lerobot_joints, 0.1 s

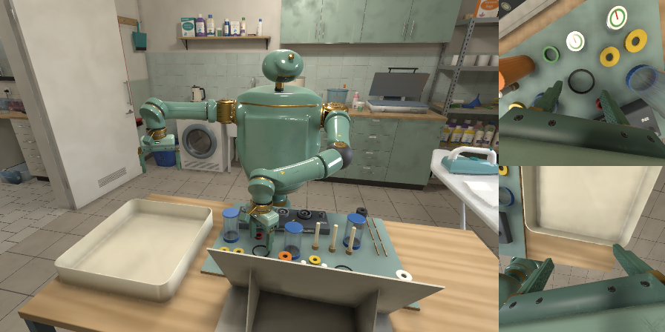R joints 103 73 -86 109 137 -123 55, 424 -385 1092, 1 0 -100, 41 -91 1, 110. L joints 84 5 -90 62 111 -100 49, 539 11 921, 0 0 -100, -64 -77 0, 70. Torso joints 355. Base. Camera 1211 115 1479, -90 -19 -40, -21 98 0
{"right_j1.pos": 102.7, "right_j2.pos": 72.8, "right_j3.pos": -85.7, "right_j4.pos": 109.3, "right_j5.pos": 137.3, "right_j6.pos": -122.8, "right_j7.pos": 55.0, "right_grip.pos": 100, "left_j1.pos": 84.0, "left_j2.pos": 4.6, "left_j3.pos": -90.5, "left_j4.pos": 62.1, "left_j5.pos": 111.0, "left_j6.pos": -100.3, "left_j7.pos": 49.4, "left_grip.pos": 63, "t1.pos": 354.9, "forward.pos": 0.0, "left.pos": 0.0, "turn_left.pos": 0.0}

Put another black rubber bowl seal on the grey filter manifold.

{"right_j1.pos": 102.7, "right_j2.pos": 72.8, "right_j3.pos": -85.7, "right_j4.pos": 109.3, "right_j5.pos": 137.3, "right_j6.pos": -122.8, "right_j7.pos": 55.0, "right_grip.pos": 100, "left_j1.pos": 83.3, "left_j2.pos": 4.7, "left_j3.pos": -90.6, "left_j4.pos": 62.3, "left_j5.pos": 109.6, "left_j6.pos": -99.3, "left_j7.pos": 49.1, "left_grip.pos": 63, "t1.pos": 355.0, "forward.pos": 0.2, "left.pos": 0.0, "turn_left.pos": 0.0}
